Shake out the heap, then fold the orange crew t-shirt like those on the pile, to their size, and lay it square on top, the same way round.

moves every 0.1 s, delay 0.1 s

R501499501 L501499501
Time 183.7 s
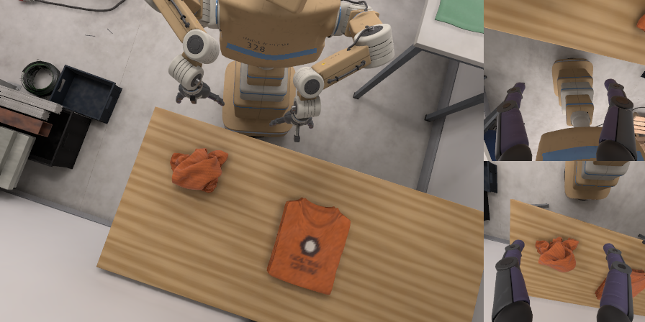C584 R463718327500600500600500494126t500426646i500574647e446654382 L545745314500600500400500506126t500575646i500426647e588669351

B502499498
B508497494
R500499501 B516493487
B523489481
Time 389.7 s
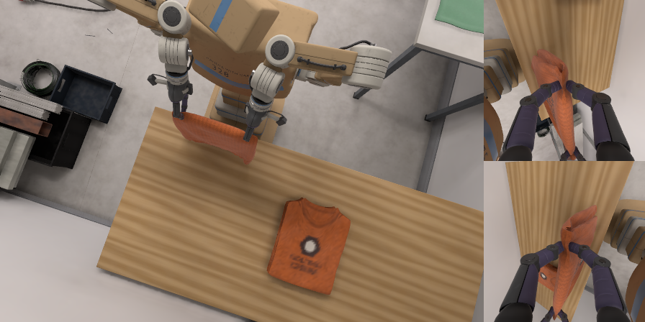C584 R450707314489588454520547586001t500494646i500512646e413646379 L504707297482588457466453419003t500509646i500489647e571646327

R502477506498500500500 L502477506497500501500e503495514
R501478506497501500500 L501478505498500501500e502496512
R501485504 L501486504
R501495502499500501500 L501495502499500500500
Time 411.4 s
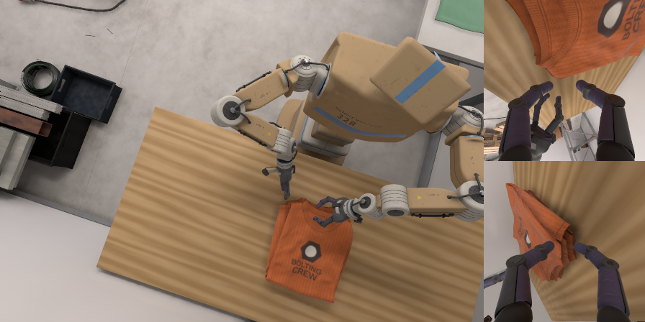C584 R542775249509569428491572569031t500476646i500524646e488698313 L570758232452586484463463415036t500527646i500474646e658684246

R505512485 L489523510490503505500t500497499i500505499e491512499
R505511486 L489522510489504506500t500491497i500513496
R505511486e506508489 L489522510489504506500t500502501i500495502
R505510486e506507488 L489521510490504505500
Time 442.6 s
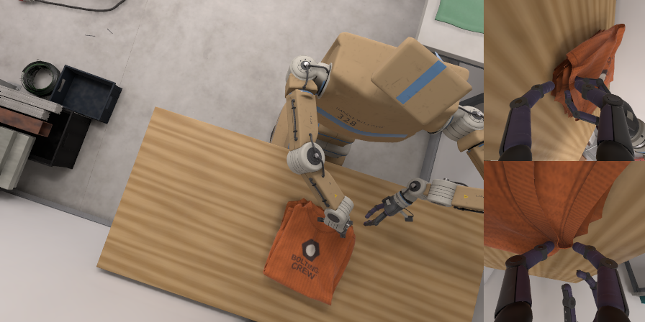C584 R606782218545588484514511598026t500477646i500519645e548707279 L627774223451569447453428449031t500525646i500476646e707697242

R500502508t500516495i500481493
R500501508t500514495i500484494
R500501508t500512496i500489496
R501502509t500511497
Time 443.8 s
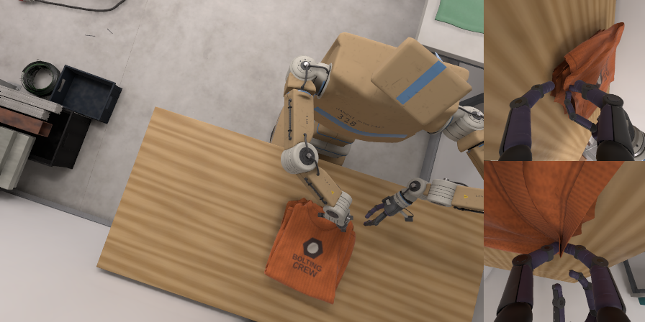C584 R607783223545588483514512598000t500487644i500504642e543706279 L627774223451569447453428449031t500525646i500476646e707697242

hold
Rt500515494i500489494
Ri500488494
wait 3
R497499504
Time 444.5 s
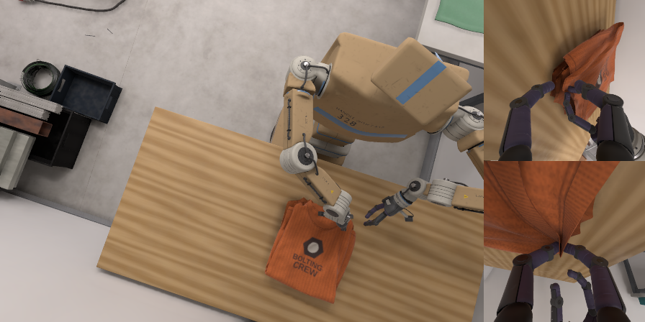C584 R607783223545587482514512598000t500487644i500504642e542706279 L627774223451569447453428449031t500525646i500476646e707697242

R495493502
R494489500502499500500
R493485498t500512495i500490495
R493484498501500500500t500507498i500496499
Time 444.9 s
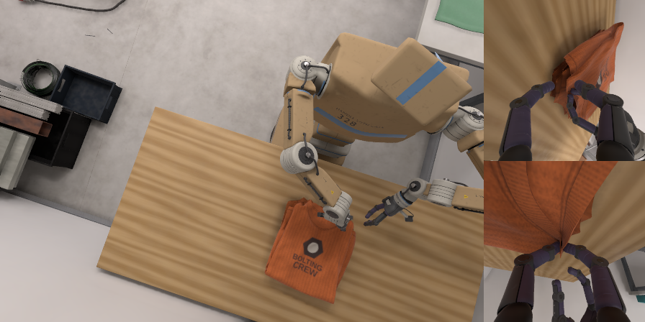C584 R605780223545588485513510599000t500489645i500505643e542704279 L627774223451569447453428449031t500525646i500476646e707697242

R493483497t500505499i500498500
R490483497499501501500
R487482495497502502500t500506498i500496499
R486483495496503502500i500495498
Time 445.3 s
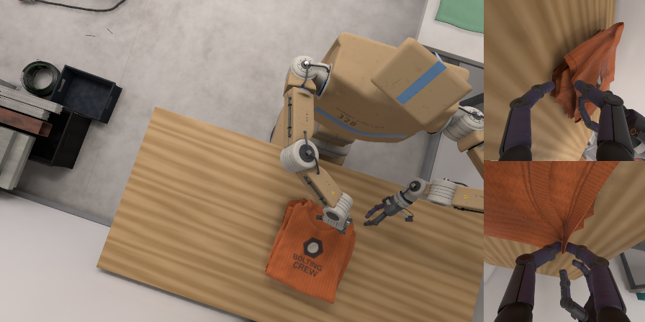C584 R601773220544588483515512598000t500490645i500507644e541700280 L627774223451569447453428449031t500525646i500476646e707697242

R486483494495503503500i500494498
R486483495495503503500t500506498e495486504
R487482495495504503500
R486483495495504502500
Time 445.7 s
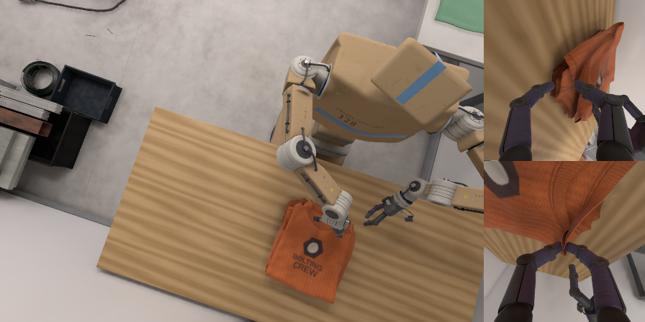C584 R596766217539589474519520596000t500491645i500508645e538694282 L627774223451569447453428449031t500525646i500476646e707697242

R487484495495503502500i500492497
R491489497
hold
hold
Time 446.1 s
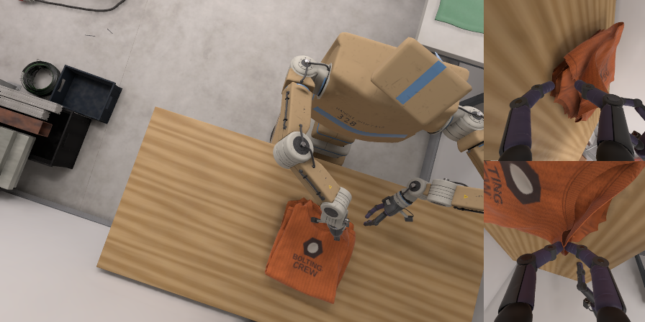C584 R592762215536588469521524595000t500491645i500508645e536691283 L627774223451569447453428449031t500525646i500476646e707697242

hold
hold
hold
R500499502
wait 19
Rt500506498
hold
hold
hold
Rt500506497i500491496
hold
hold
hold
hold
hold
hold
hold
hold
hold
R498497501 L495499496506501499500t500497500i500503500
R496496500499500500500t500508497i500488495 L491498490512503499500t500496500i500504500
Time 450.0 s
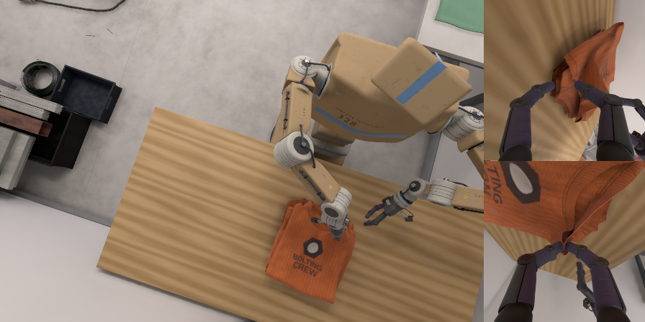C584 R592762215536588470521524595000t500492645i500508645e536691283 L626774223451570448452429449031t500524646i500476646e707697242

R494496499 L490497487515504500500t500496500i500504500
R495496499 L489497487515505500500t500496500i500504500
R495495500499501500500t500508496i500487494 L489498488514505500500t500496500i500504500
R495495500t500509496 L489497488514504500500t500496500i500504500e491498497
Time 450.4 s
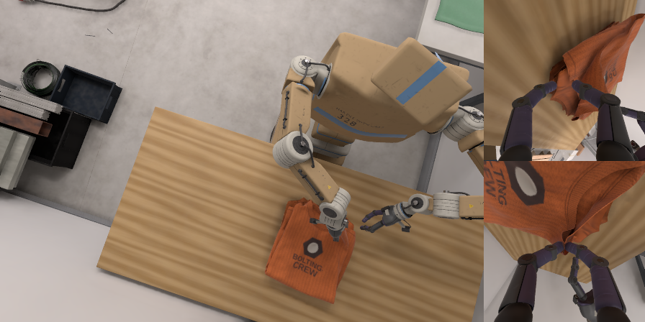C584 R591761214536588469521525595000t500492646i500508646e535690284 L622774217449579467449441438021t500519646i500481646e708697242

R495495500 L489498487515504500500t500496500i500504500e486499495
R495496500 L490498488514504500500t500496500i500504500e484501494
L489501492t500496500i500504500e484503494
L489505495502501500500t500496500i500505500e487504495
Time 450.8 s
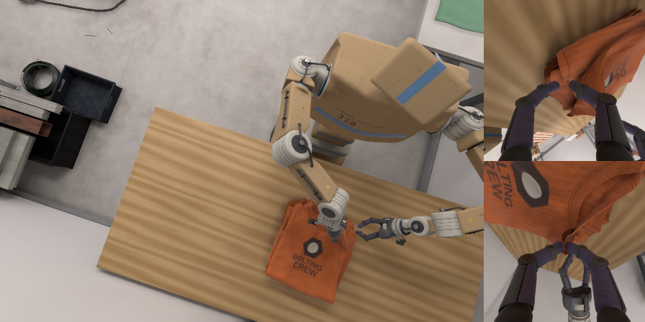C584 R589759213536588468522525594000t500492645i500508646e534690284 L617774212448584487445455430012t500514646i500486646e702696240

L490507497t500496500i500505500
L489507497t500496500i500505500
L489506496t500496500i500505500
L489506497t500496500i500505500
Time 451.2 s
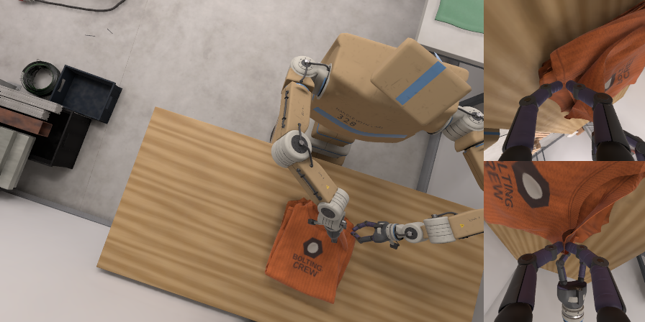C584 R589759213536588468522525594000t500492646i500508646e534690284 L613778210448584488444455430001t500509646i500491647e697698239

L493503499t500499500i500503499
Lt500492496i500513494
Lt500484492i500523487
Lt500479488i500530481
